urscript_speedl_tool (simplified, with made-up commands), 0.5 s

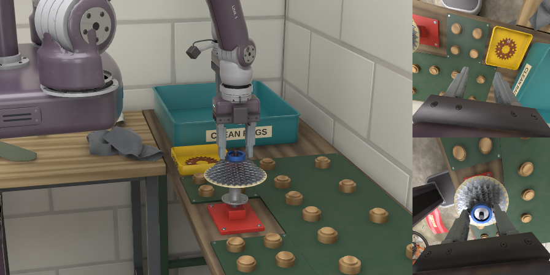R 65 511 1370, 0 100 0, 98 0 18, 52. L 48 466 1620, 0 100 0, -24 0 97, 53. Base. Camera 670, 0 33 94, 100 0 0

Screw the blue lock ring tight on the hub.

right: speedl(in_tool([-0.001, 0.001, -0.001, 0.01, 0.00, -2.23]), a=5)
right: rq_move(115)
left: speedl(in_tool([0.000, 0.000, 0.000, 0.00, 0.00, 0.00]), a=5)
left: rq_move(112)
set_base([0.000, 0.000, 0.000])
